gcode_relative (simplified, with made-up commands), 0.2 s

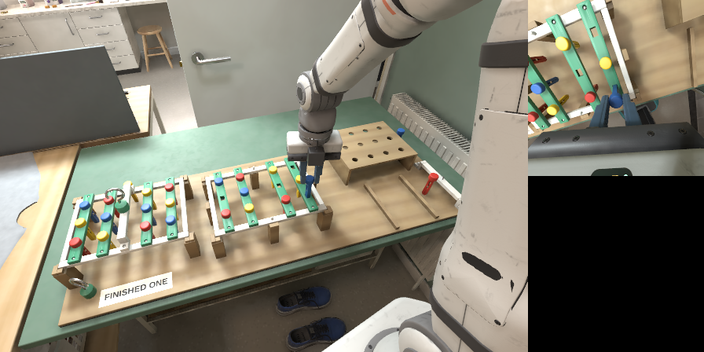R 460 -85 166, -1 0 -100, -48 -88 0, 21. Base. Camera 104 221 632, 63 -33 -70, -49 -87 -3

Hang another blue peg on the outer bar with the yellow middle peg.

G91 G1 X0.5 Y0.2 Z-22.5 A0.0 B0.0 C0.0 S16.3
